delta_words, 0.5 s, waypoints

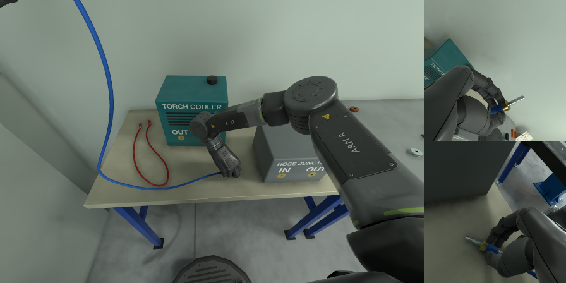R 74 544 362, 11 99 12, 67 2 -74, 11, tips 16 36 123, 23 61 125, 6 63 125, -10 40 65, -21 39 58. L -164 -32 233, 95 -9 28, 23 -36 -91, 10, tips 14 -33 124, 24 -57 125, 6 -59 124, -10 -43 56, -22 -41 51. Base. Head -9 46. Camera 562, 0 73 69, 100 0 0

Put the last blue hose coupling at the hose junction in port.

R right 9 down 5 near 8 tipnear 6 tipleft 5 open 8t499494502i501503501m500501501r500500501l500500501 L away 1 tipaway 0 close 10t503480493i498510496m500508497r500500500l501501501 B500500500
